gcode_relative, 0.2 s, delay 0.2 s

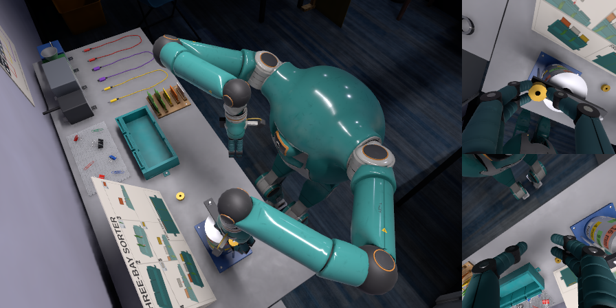R 320 -79 217, 0 -1 -100, 59 81 0, 37, tips 0 -27 146, 12 27 147, -12 27 147. L 498 154 193, 0 0 -100, 32 -95 0, 20, tips 0 19 145, 12 -18 147, -12 -19 146. Base. Camera 648 342 1007, -32 -43 -84, -81 59 0

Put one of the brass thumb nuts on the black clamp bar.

T1 G91 G1 X0.0 Y0.0 Z0.0 A0.0 B0.0 C0.0 S37.3
T2 G91 G1 X-0.7 Y-0.2 Z0.0 A0.0 B0.0 C-22.9 S5.5
